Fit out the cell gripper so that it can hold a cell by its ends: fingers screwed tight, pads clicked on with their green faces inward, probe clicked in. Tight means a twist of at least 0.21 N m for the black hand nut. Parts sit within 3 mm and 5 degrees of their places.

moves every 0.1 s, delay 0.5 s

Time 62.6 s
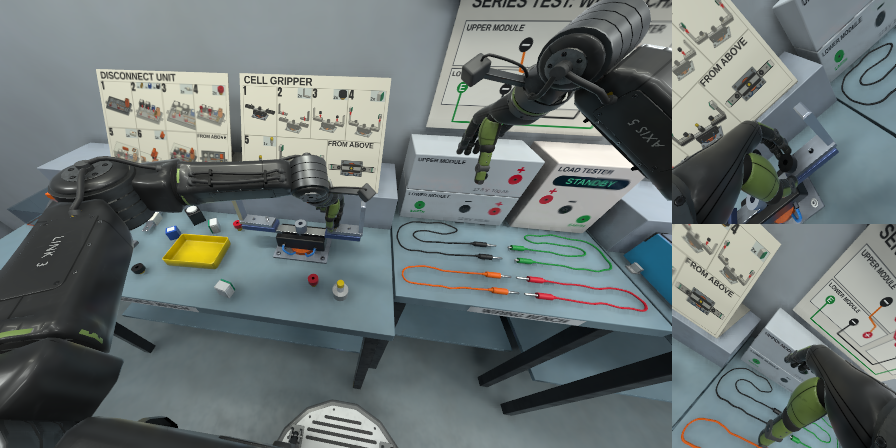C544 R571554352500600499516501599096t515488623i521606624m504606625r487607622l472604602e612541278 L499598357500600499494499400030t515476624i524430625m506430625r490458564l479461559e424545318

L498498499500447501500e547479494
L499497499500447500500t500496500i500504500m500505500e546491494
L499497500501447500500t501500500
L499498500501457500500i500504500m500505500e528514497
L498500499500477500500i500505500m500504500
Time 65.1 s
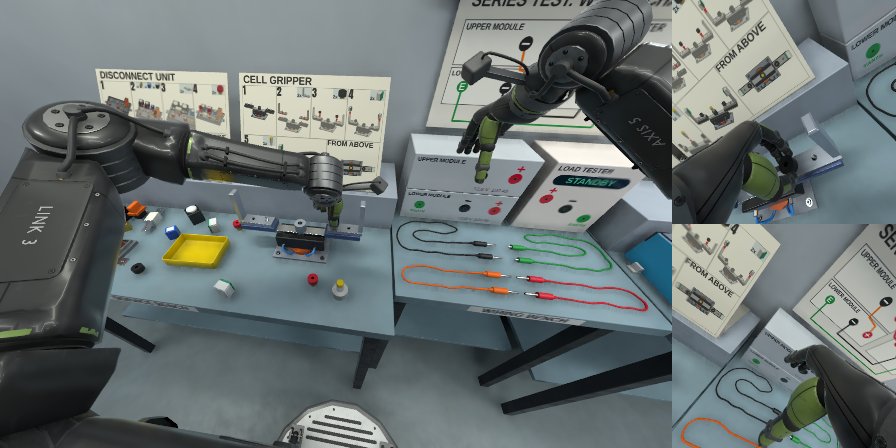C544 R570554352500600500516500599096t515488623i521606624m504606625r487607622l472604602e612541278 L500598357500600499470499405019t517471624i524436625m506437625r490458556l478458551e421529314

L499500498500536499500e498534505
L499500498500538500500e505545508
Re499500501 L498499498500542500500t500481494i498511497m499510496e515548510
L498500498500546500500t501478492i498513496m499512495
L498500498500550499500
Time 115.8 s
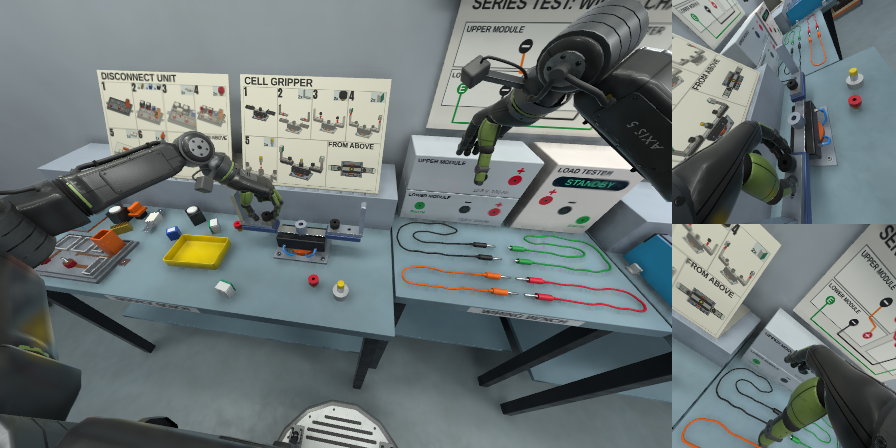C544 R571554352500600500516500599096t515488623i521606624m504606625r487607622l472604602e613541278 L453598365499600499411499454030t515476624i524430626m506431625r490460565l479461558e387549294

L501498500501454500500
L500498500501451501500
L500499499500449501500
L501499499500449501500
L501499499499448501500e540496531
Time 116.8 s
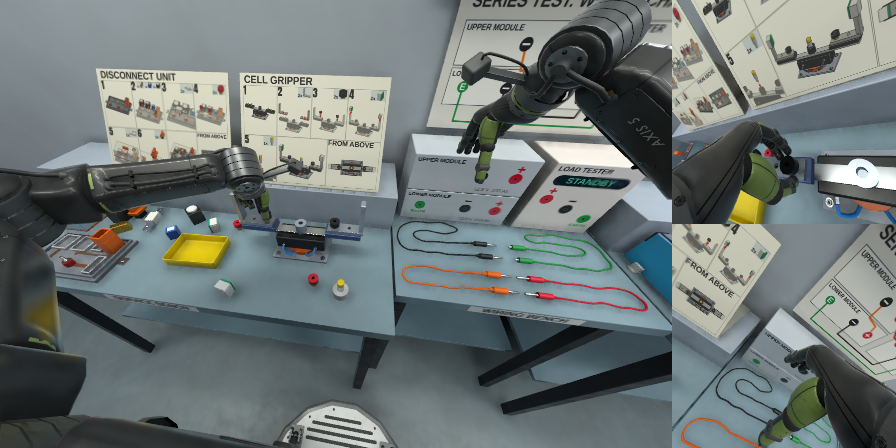C544 R571554352500600499516500599096t515488623i521606624m504606625r487607622l472604602e612541278 L453597365501600501556500417030t515476624i524430626m506431625r490460566l478461559e402543307

L500497499500458501500i500506500m500505500e537483508
L500497500501478501500t500496499i500502499m500501499
Lt501484497i499507498m500506498r500500498l501500499
Lt503472491i498512495m499511495r500500497l501500497
Lt504464485i497517493m499516492
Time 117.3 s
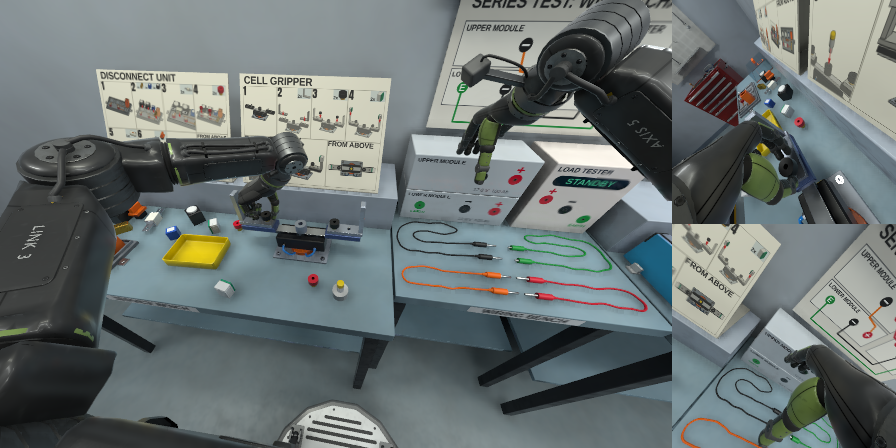C544 R571554352500600499516500599096t515488623i521606624m504606625r487607622l472604602e612541278 L453598364501600500600499509027t515476624i524435626m506434625r490460566l478461559e424534316

L498499498500510499500t503466486i498516494m499514493r500500497l501500498
L498499498499531499500m500514494r500500497l500500498e484490493
L498499498499547500500t502469488i498514495m500513495r500500497l500500498
L498499498500552500500t501473490i497512496m500511495r500500497l500500498
L498499498500554500500t501476492i498510497m499510496r500500497l500499498e464492482
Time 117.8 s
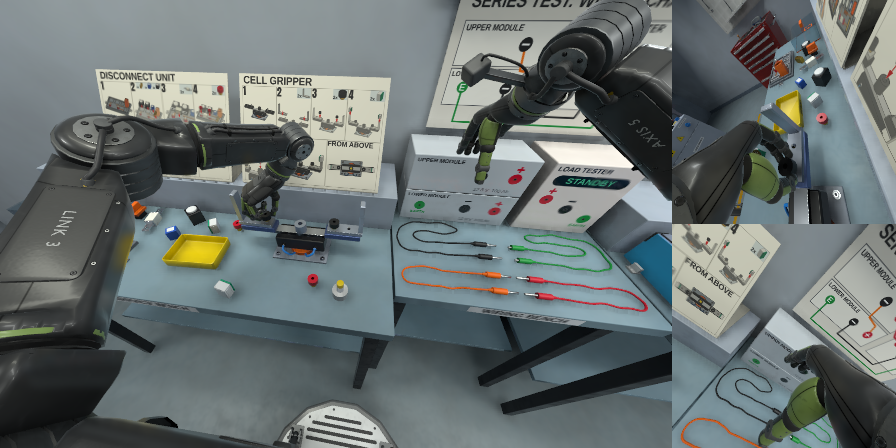C544 R570554352500600499516500599096t515488623i521606624m504606625r487607622l472604602e612541278 L453598365500600501596500528019t516472624i523439624m506438624r490460564l479461557e428533317

L497500497499554500500t500480494i498509497m499508497l500499498
L497500497499554500500t500482494i499508497m500507497r500499498l500499498e460500477
L497500498500554499500t499483495i499508498m500506498
L497500497500553499500t498484496i499507498m500505498l500499499
L498500497500552500500i498508498r499499499l500499499e466510474
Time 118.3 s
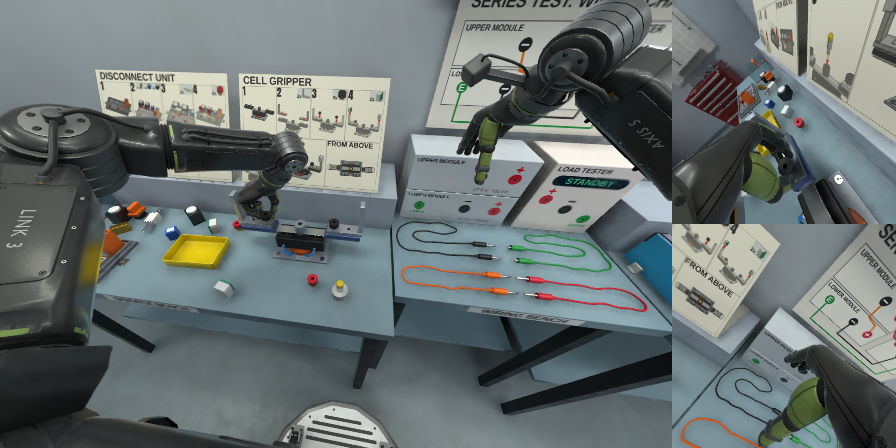C544 R570554352500600500516500599096t515488623i521606624m504606625r487607622l472604602e612541278 L453598365501600500587500451019t516472624i523439625m506438624r491460559l479460554e414527310

L498500498500549500500t498485496
L497500498500543499500t498486496r499499499
L497500498500539499500
L497500499501537500500
L497500499501536500500t497486496i499510497m500507497r500498499e494517498
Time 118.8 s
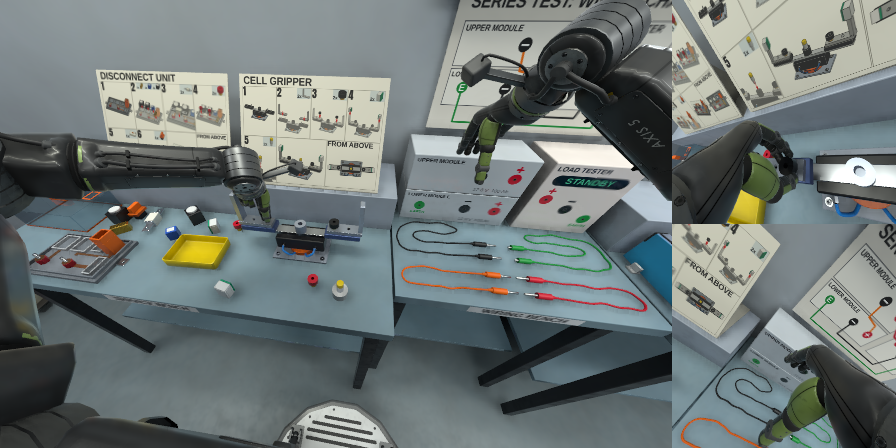C544 R571554352500600500516500599096t515488623i521606624m504606625r487607622l472604602e612541278 L453598365500600499507499400020t517472624i524437625m506437625r490459557l478458551e393530297

L498500499501536499500e497525503
L498500500500538499500e501529507
L497500500500541500500e507531512
L497500500501544500500e515529520
L497500500500548500500
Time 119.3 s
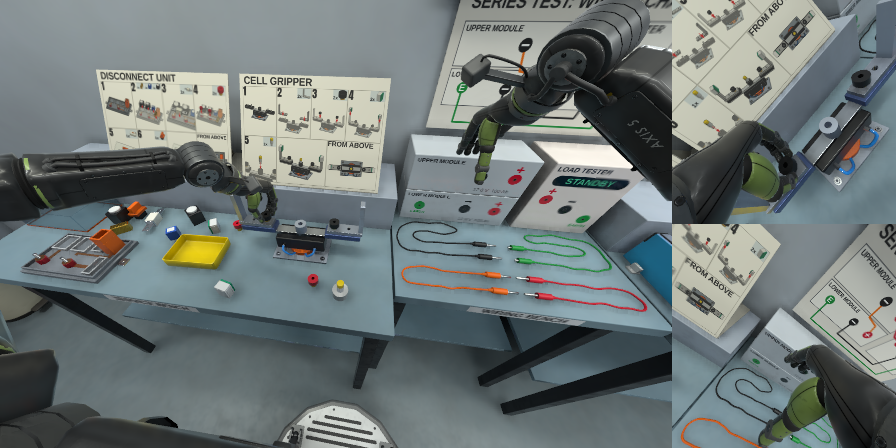C544 R571554352500600500516500599096t515488623i521606624m504606625r487607622l472604602e612541278 L453598365500600499444499417020t516471624i524437626m506437625r490458556l478458551e386536292

L498500500500552500500
L498500500500554499500
L498499500500553499500t499489497i498507498m500506498e548499533
L498499500501553500500t500496499i499502499m500502499
L499499500501546500500t500501500i500499500m500499500
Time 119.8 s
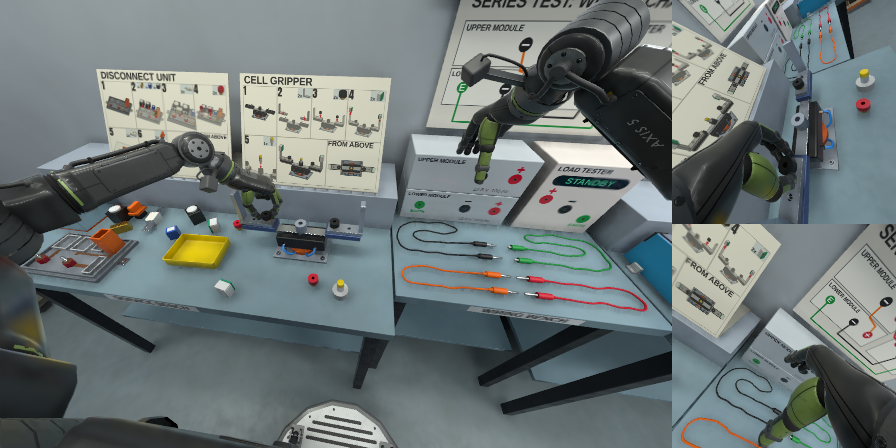C544 R571554352500600500516500599096t515488623i521606624m504606625r487607622l472604602e612541278 L453598365499600499401499487020t515471624i524437626m506436625r490457556l478458551e393550300

L499499499500510501500t500504500i500497500m500498500
L499500499500471501500t500505500i500496500m500496500e472501487
L498500498500452500500
L498498498501447500500t500501500m500498500
L499498498501447500500i500498500r500501501l500501501e456498468
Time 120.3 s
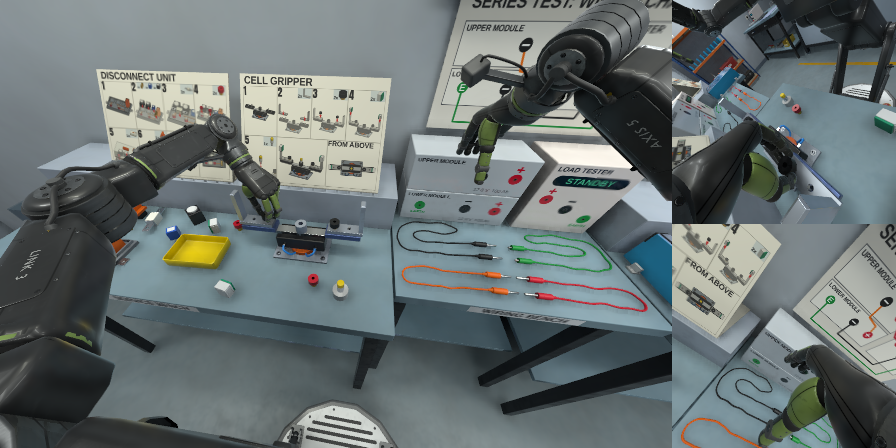C544 R571554352500600499516500599096t515488623i521606624m504606625r487607622l472604602e612541278 L453598365500600500426500568021t515471624i524436626m506435625r490457556l478458551e417550315

L501498499501448500500r500501502
L501499499501452499500l500500501
L501499499501456499500r500501502l501500501e479491477
L501498499501459500500r500502503l500500501
L501498499501460500500r500503504l501503503
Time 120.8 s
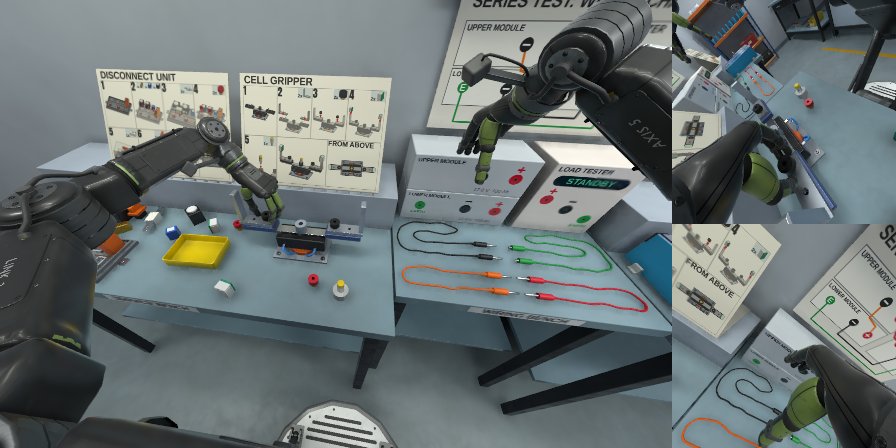C544 R571554352500600500516500599096t515488623i521606624m504606625r487607622l472604602e613541278 L453598365499600499401499512030t515476624i524431626m506431625r490457556l478458551e396551303

L501499498501461500500r500501506l501503504
L501498498500461500500
L501498499500460500500r500499503l500499504
L501499500500458500500r500500502l500499503
L500499499500453501500
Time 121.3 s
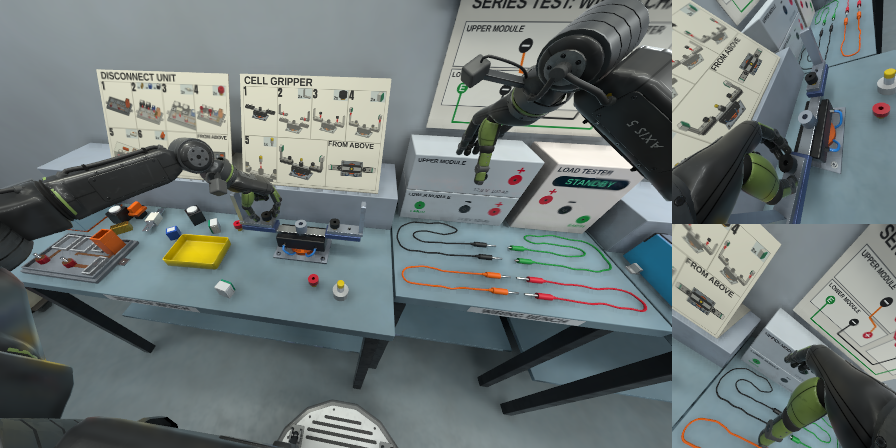C544 R571554352500600499516501599096t515488623i521606624m504606625r487607622l472604602e613541278 L453598365499600499431499428030t515476624i524430626m506431625r490460560l478460553e385546292

L500499499500449501500r500500501
L501499500500447501500e534496531
L501499500500446501500
L501498499500447501500e541497529
L500499498499447501500e543495526
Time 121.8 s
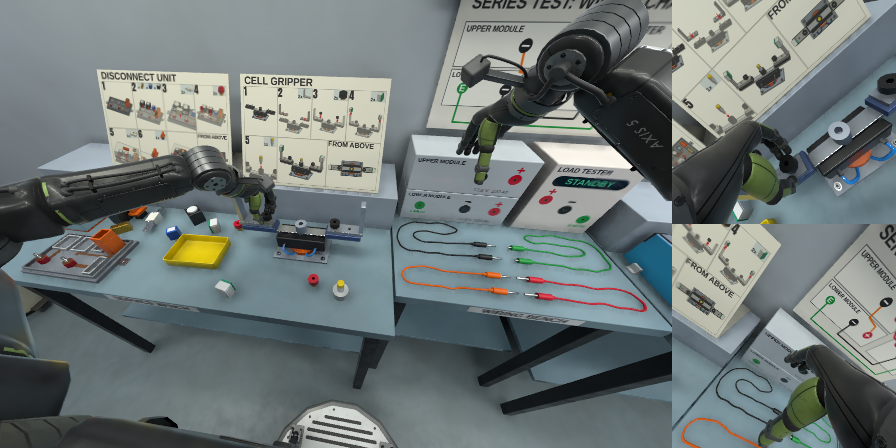C544 R571554352500600499516500599096t515488623i521606624m504606625r487607622l472604602e613541278 L453598365501600499493499400030t515476624i524430626m506431625r490460565l478461559e389544296

L500499498499447501500e545485522
L500499498499447501500t500501500i500506499m500504500e547476518
L500498499500447501500e546475513
L500497499500453501500i500505500m500505500e540482509
L500497499500473500500t501498500i500499500m499500500
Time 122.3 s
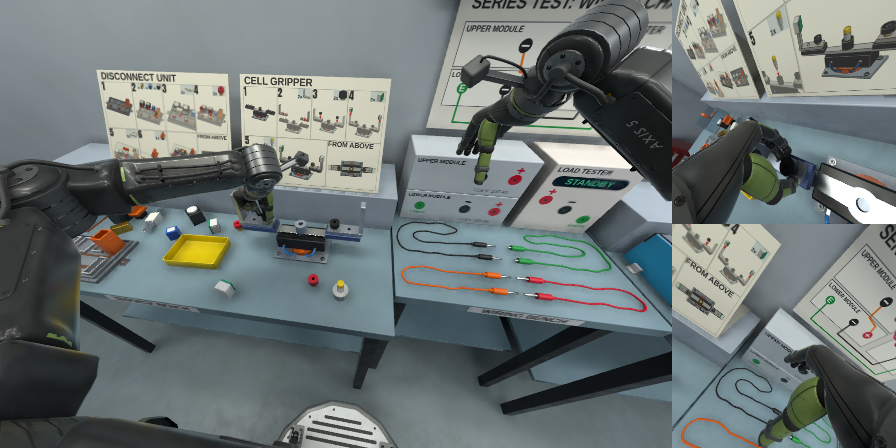C544 R571554352500600499516501599096t515488623i521606624m504606625r487607622l472604602e612541278 L453598365501600501579499439031t515476624i524430626m506431625r490460566l479461559e409542311

Lt501487498i499504499m500504498r500500499l500500499
Lt500499500i500501500m500501500l501500500
Lt500499500i500499500r500500501l500500501
L499499499500507500500t501485496i499505499m500506498r500500499l500500499
L499499499500526500500t503470490i498513496m499513495r500500497l500500497e489492495
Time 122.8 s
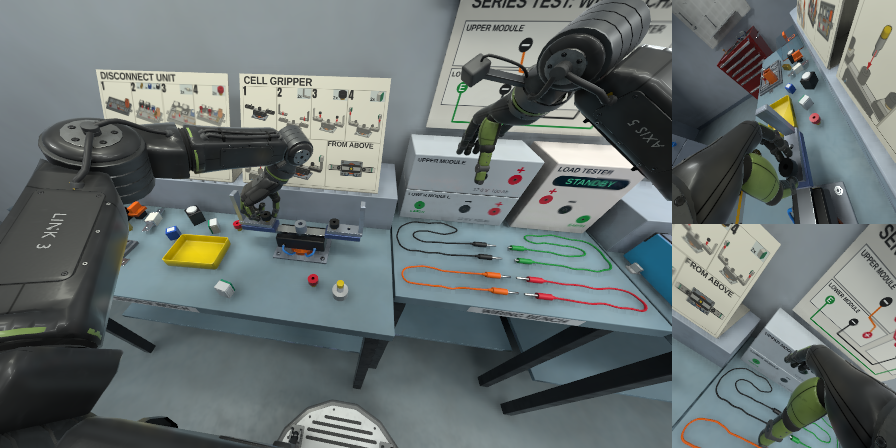C544 R570554352500600499516500599096t515488623i521606624m504606625r487607622l472604602e612541278 L453598364500600500597500525026t514477624i524436625m506435625r490460566l479461559e428532316

L498499499500544500500t504465485i498516494m499516492
L497499498500552500500t503468487i498514495m499515493r500500497l501499497e470487486
L497499498500553500500t502469487m500515493r500500497
L497499498500553500500t500471489i498513496m500513495l501499498
L498500498499553499500t498475491i498511497m500511496r500500497l500499498e460499477
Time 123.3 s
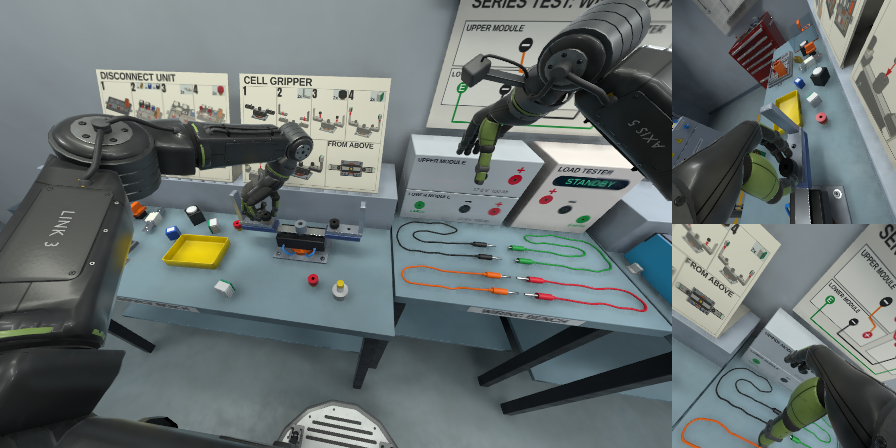C544 R571554352500600499516500599096t515488623i521606624m504606625r487607622l472604602e612541278 L453598365501600500598499519020t516472624i523438625m506437625r490460565l478461559e426531315

L498500498499553499500t497478493i498510497m500509497l500500498
L498500498500552500500t496482494i498508497m500508497r500499497l500500498
L498500498500552500500t495485496i499507498m500507498l500499498e463511473
L497500498500550499500t495488497i499506499m500505498
L497500498500544499500t495489497i499506498r500499499
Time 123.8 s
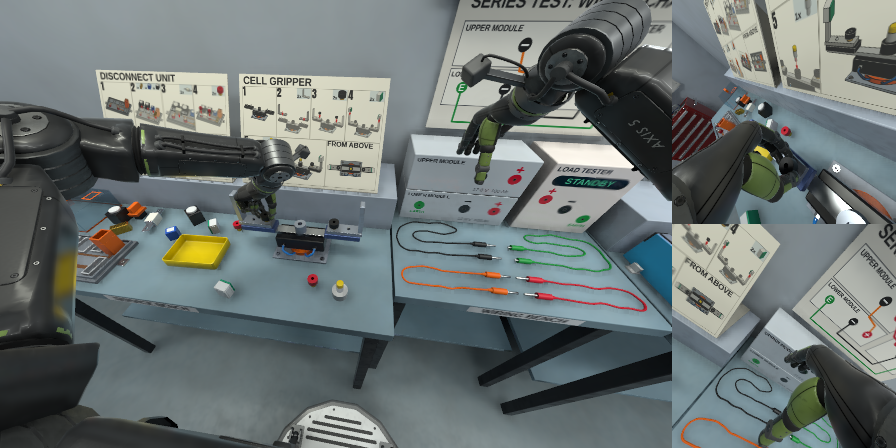C544 R570554352500600500516500599096t515488623i521606624m504606625r487607622l472604602e612541278 L453598365501600500564499423018t518471624i524438625m506438625r490460560l479460554e406527306

L497501498500538499500t495490497i499506498e487508488
L497500499500537499500t495491497r499499499
L497500499500536499500t496490497m500508497r499499499e493516497
L497500500500535499500t497488497i499507498m500509497e496526503
L497500500500536500500t497487496i499508498r500499499e500531507
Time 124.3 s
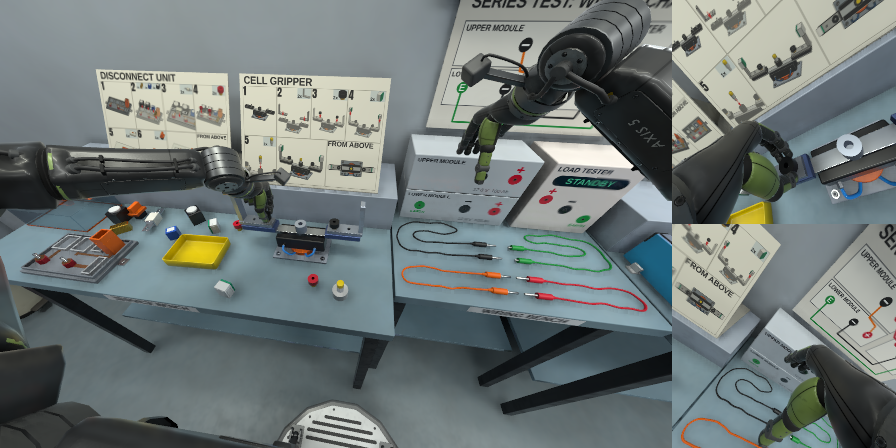C544 R570554352500600500516500599096t515488623i521606624m504606625r487607622l472604602e612541278 L453597365500600499484499401019t517471624i524437626m506437625r490459557l478459551e389532294

L497500500500540500500e507531513
L498500500500543499500e513528517
L497500500500547499500t497488496
L497500500500550500500
L498500500500552500500
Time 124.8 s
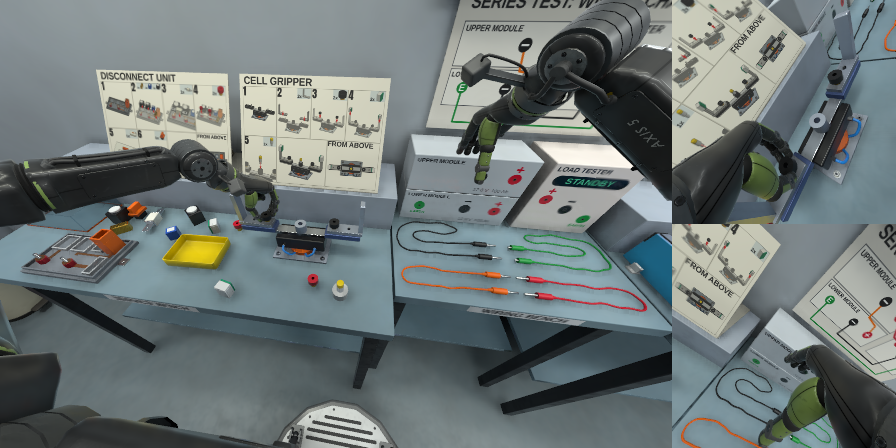C544 R570554352500600500516500599096t515488623i521606624m504606625r487607622l472604602e612541278 L453598365500600499426499433019t516471624i524437625m506436625r490458556l478458551e386542293

L498500500499553500500t497491497i499506498m500508497
L498500500499553500500t499496499i500502499m500503499e555498533
L498499500500550500500t500501500i500499500m500499500
L499499500500518500500t500503500i500497500m500497500
L499500499500475501500t500505500i500496500m500496500
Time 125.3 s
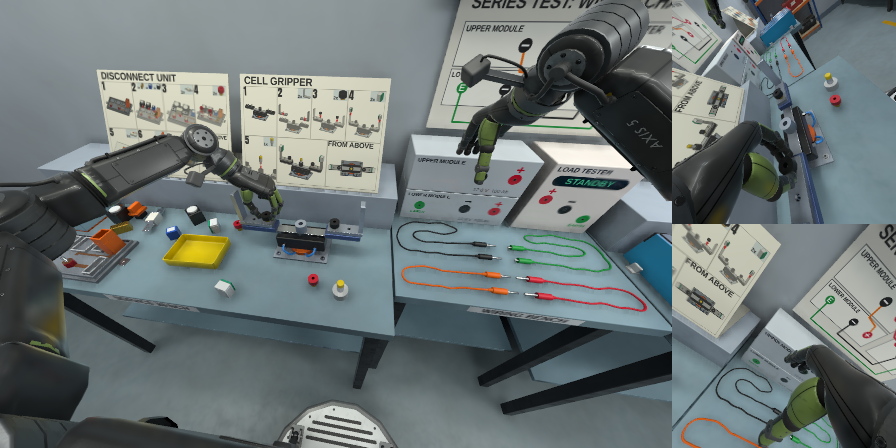C544 R571554352500600500516500599096t515488623i521606624m504606625r487607622l472604602e612541278 L453598365499600500403499523019t515471624i524437625m506436626r490457556l478458551e400551306

L498500498500453501500t500504500i500496500m500496500e454501477
L498498498500448500500t500502500
L500498498500459499500i499499500
L501498499500473499500i499499500r500500503l500501501
L502499499500480500500r500501504
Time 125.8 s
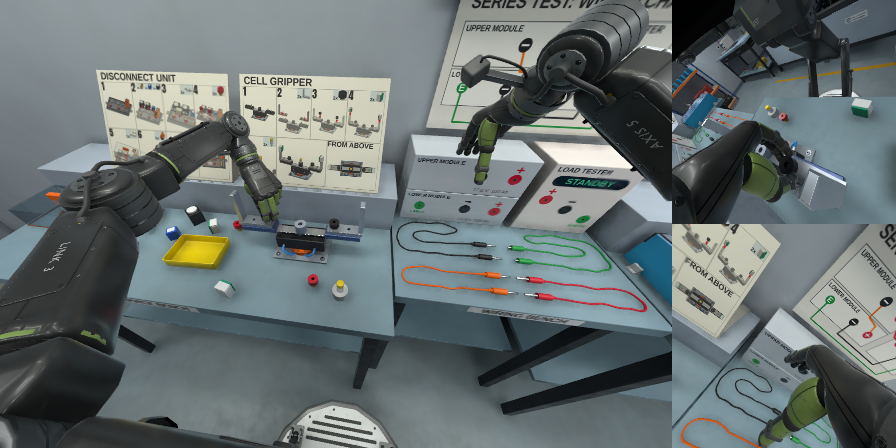C544 R570555352500600499516501599096t515488623i521606624m504606625r487607622l472604602e612541277 L453598365499600500421499561026t515474624i525433625m506432626r490457556l478458551e411551313

L501499499501482500500r500503504l500502505
L500499499501483500500r500502505l500501504e488496490
L500498498500482500500r500500504
L500498499500475500500r500500504l501501503
L500500499500465500500r500500502l501501503e486489484
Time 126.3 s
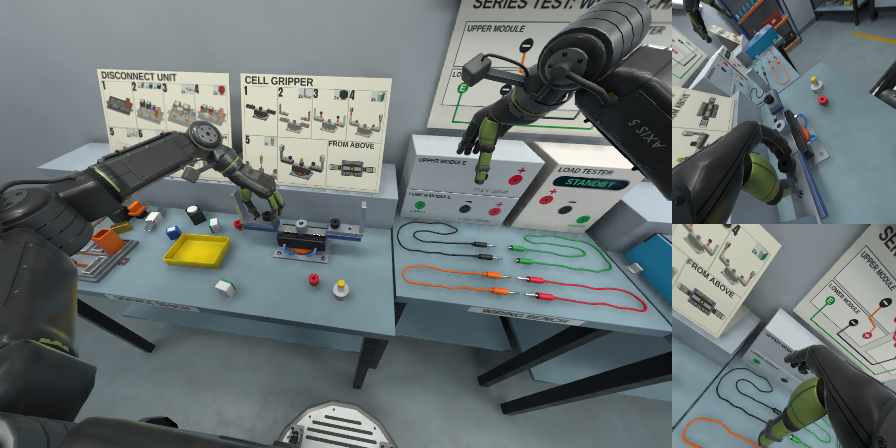C544 R571554352500600500516500599096t515488623i521606624m504606625r487607622l472604602e613541278 L453598365499600499400499499031t515476624i524430626m506430626r490458558l478459552e395551302

L501499498501460500500r500500502
L501498498501460500500r500500502l500500502
L501498498500462500500
L501499499500462500500
L501499500500462500500e505490505
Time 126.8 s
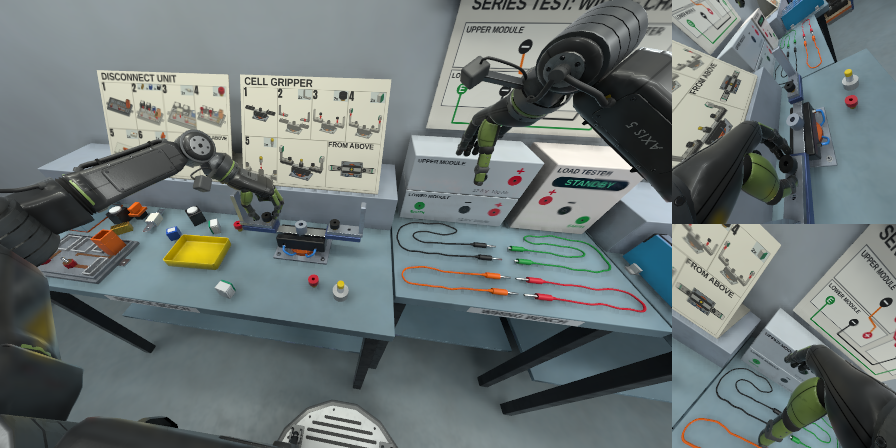C544 R571555352500600500516500599096t515488623i521606624m504606625r487607622l472604602e613542278 L453599365499600499408499462031t515476624i524430626m506430626r490460564l478461557e388548295

L501498500500461500500
L500498499500456501500
L500499499500451501500e526491525
L501499499500448501500
L500498500500446501500
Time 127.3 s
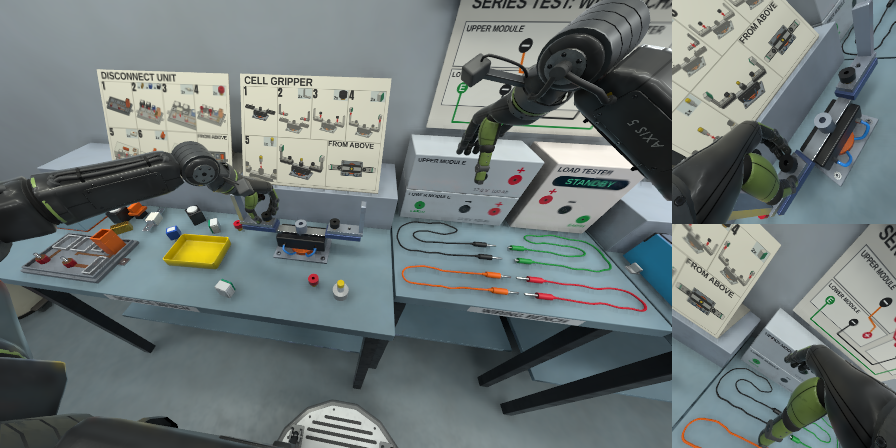C544 R571554352500600499516500599096t515488623i521606624m504606625r487607622l472604602e613541278 L453598365500600499457499410031t515476624i524430626m506430626r490460566l478461560e386543292

L500499499500446501500e541497530
L500499499500447501500
L500500498499447501500e543498524
L501500498499448501500t500501501i500504500m500505500e545487519
L500499498499447501500i500505500m500506500e548479515
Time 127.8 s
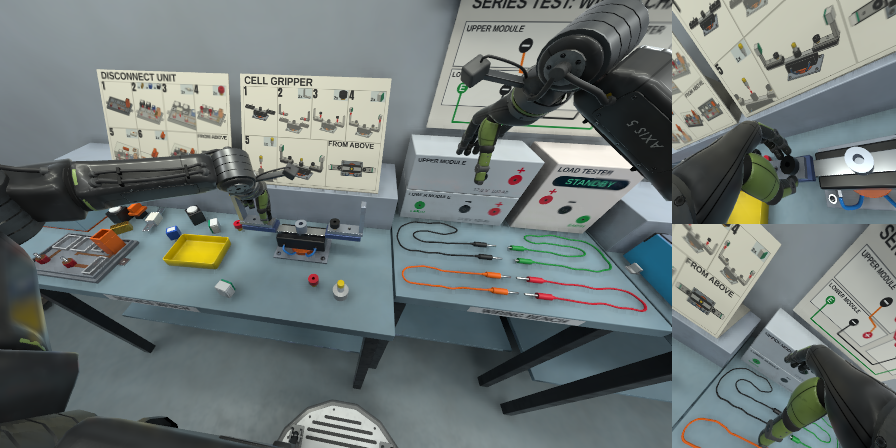C544 R571554352500600499516500599096t515488623i521606624m504606625r487607622l472604602e612541278 L453598365501600500542499409031t515476624i524430626m506430626r490460566l478461560e399539304

L500498499500448500500i500506500m500506499e542486511
L500497499500464500500t500495499i500502499m500502499
L500498499500486500500t501483496i499506498m500506497r500500498l501499498
Lt503472491i498511496m499512495r500500497l501500497
Lt504468488i498514495m499515494r500500497l501500497
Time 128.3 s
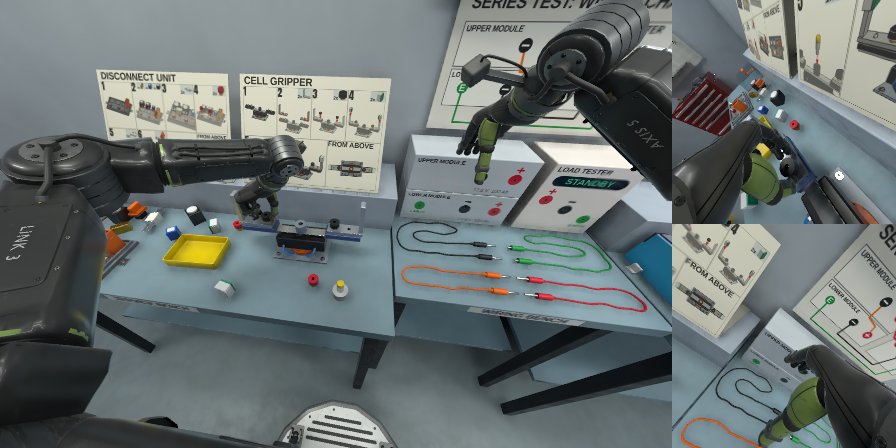C544 R571554352500600499516500599096t515488623i521606624m504606625r487607622l472604602e612541278 L453598365500600500599500485030t515477625i524432626m506432626r490460566l478461560e422534315

L499499498500502500500t504465485i498516494m499516492r500500497l501500497
L498499498500518500500t504467487i498515495m500515494r500500497
L498499499500538500500t503470488i498513495m500513494r500500497l500500498e480489491
L498499498500550500500t502473490i498511496m500512495r500500497l500500498
L498499498499553500500t502476492i499509497m499510496l500500498
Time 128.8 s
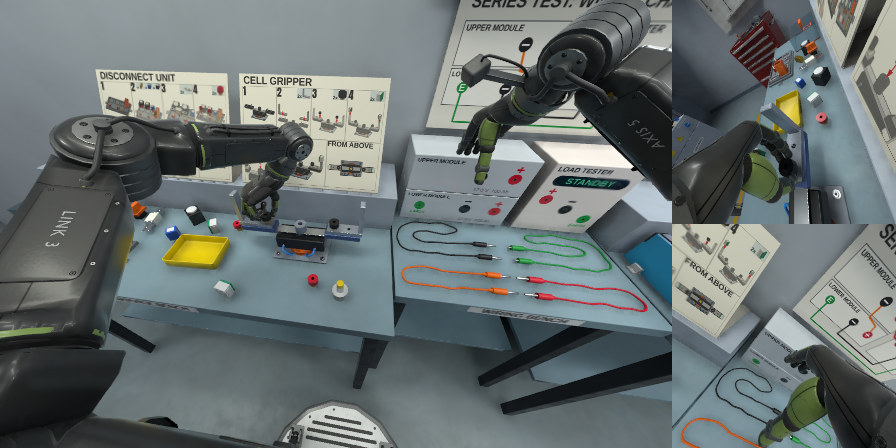C544 R570554352500600499516500599096t515488623i521606624m504606625r487607622l472604602e612541278 L453598365501600501596499527020t515472624i523438624m506437624r490460564l479461557e428533316

L498499499499553500500t500479493i499508497m499508496r500499497l500499498e463493481
L498499499499553499500t499481494i499508498m499507497
L498499498500553499500t498482494i498507498l500499499e459501475
L498499498500553499500t498483495r500499499l500499499
L498500498500552500500t497484495
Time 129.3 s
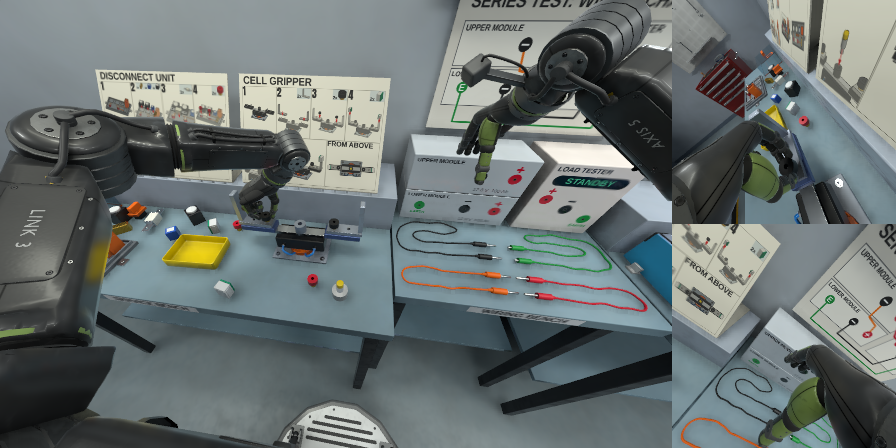C544 R570554352500600500516500599096t515488623i521606624m504606625r487607622l472604602e612541278 L453598365500600501596500470019t517472624i523438625m507438624r490460560l479461554e416528312

L498500498500551500500t497483495r499499499l500499499e467511474
L498499498500546499500i499509497r499499499
L497499498500540499500t497481494i499510497m500509497
L497500498500537499500r500499499
L498499499500536499500t497482494
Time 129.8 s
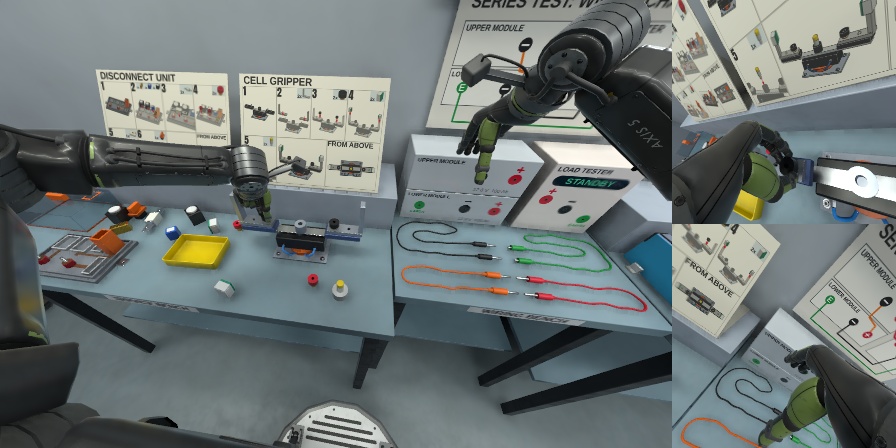C544 R570554352500600500516500599096t515488623i521606624m504606625r487607622l472604602e612541278 L453598365500600499528499404019t517472624i523437625m505438624r490459557l478459552e395530299

L498499499501535499500t497483495e496517500
L498499499501535499500e498526504
L498499500500538500500t497484495e503530509
L498499500500542500500e511532517
L498500500500545500500t497486495i498509497m501509496
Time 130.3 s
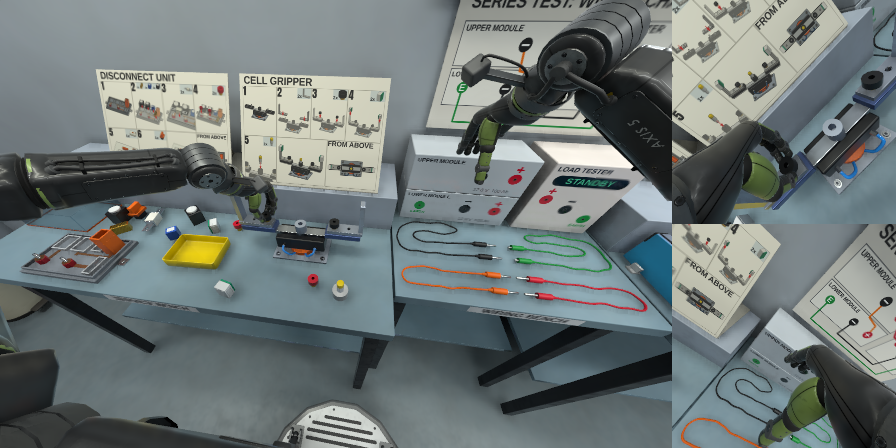C544 R571554352500600500516500599096t515488623i521606624m504606625r487607622l472604602e612541278 L453598365500600499446499416019t516470624i524437625m505437625r490457556l478458551e387535292

L498500500500549499500
L498499500500552500500t497487496m500508497
L498499500499552500500t498485495m500509496
L498499500499553500500t499491498i499506499m500506498
L498499500500553500500t500499500i500501500m500501500
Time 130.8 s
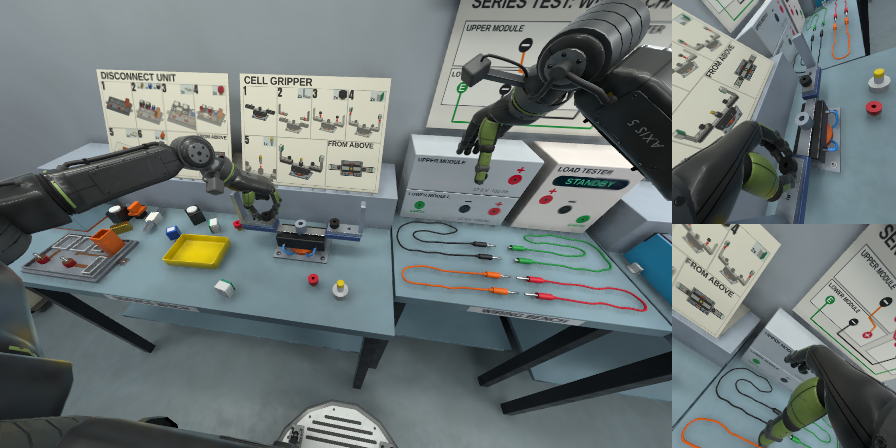C544 R571554352500600500516500599096t515488623i521606624m504606625r487607622l472604602e612541278 L453598365499600500406499467019t515470624i524437625m505436625r490457556l478458551e390549298

L499498499500537500500t500502500i500499500m500499500e540495520
L499499499500497500500t500504500i500497500m500497500
L498500499500462501500t500504500i500497500
L497499498500449500500m500497500e451501473
L499498498501447500500t500501500
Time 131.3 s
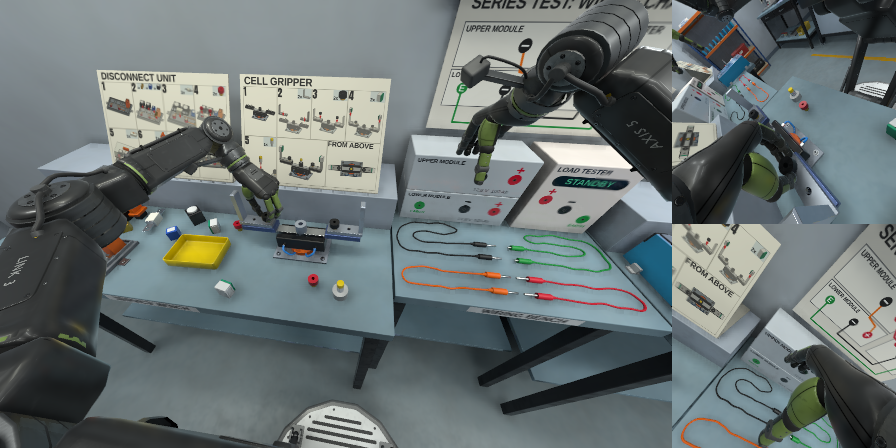C544 R571554352500600500516500599096t515488623i521606624m504606625r487607622l472604602e612541278 L453598365500600500419500559020t515471624i524436625m507435625r490457556l478458551e414552314

L500499498501447500500
L501499499501448499500m500501499
L501498500501452499500i499500499e475492475
L501498499500456499500
L501498499501459499500
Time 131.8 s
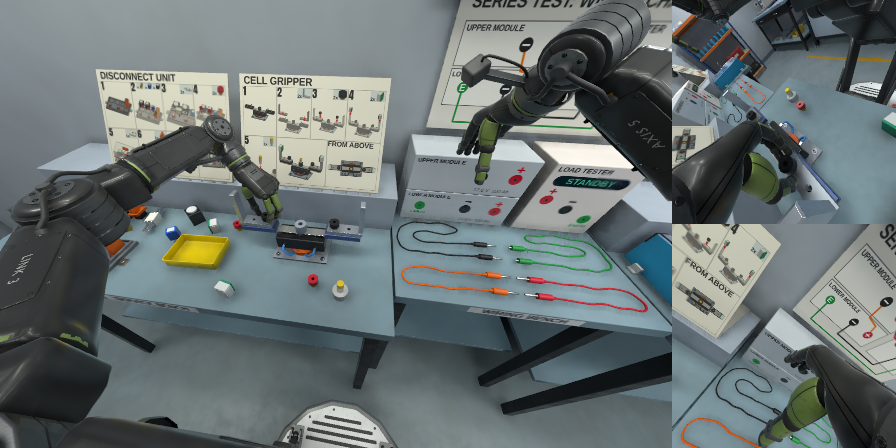C544 R571554351500600500516500599096t515488623i521606624m504606625r487607622l472604602e613541278 L453598364499600500404499527029t515475624i524432626m507431626r490457556l478458551e399551305

L501499499501461500500
L501498498500461500500
L501498498500460500500m500499500r500501502l500501501
L501498499501460500500t500501500r500501504l500501504
L501499499500457500500i500499500l500501503
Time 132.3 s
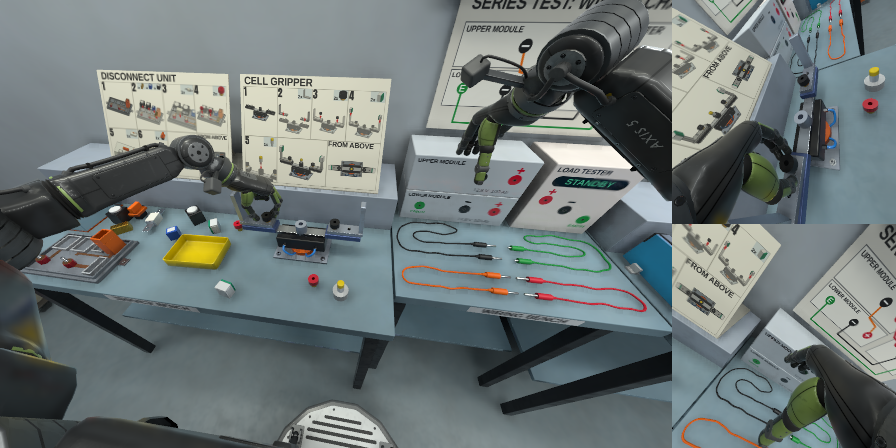C544 R571554352500600499516500599096t515488623i521606624m504606625r487607622l472604602e613541278 L453598365499600499424499435029t515475624i524431625m507431625r490457556l478458551e386548293

L500499500500451501500
L500499500500448501500r500500502l501500502e530493529
L501499499500447501500l500500503
L501499499500447501500i500500501r500500502
L501499499500447501500r500500502l500500502e541499528
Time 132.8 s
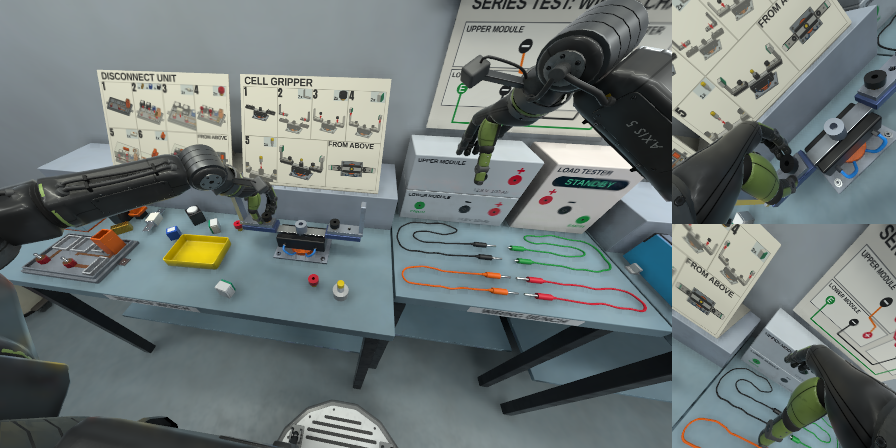C544 R571554352500600499516500599096t515488623i521606624m504606625r487607622l472604602e613541278 L453598364500600500481500402030t515476624i524431625m507430625r490458559l478459553e388546295

L500499498499447501500r500500502e542492524
L500499498499447501500r500500502l501500501e544481520
L500498499499447501500t500499501i500506500m500504501r500501503l501501502e546474516
L500498499500447501500t500500501e547476513
L500497499500459501500t500501500i500506500m500505500r500501502e535484507
